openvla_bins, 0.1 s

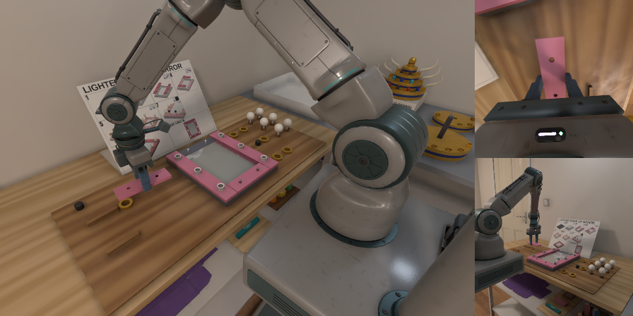R -259 64 683, 0 81 59, 63 46 -63, 44. Base. Camera 534, 0 -81 -59

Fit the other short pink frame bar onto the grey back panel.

136 118 142 128 127 127 78 128 128 128
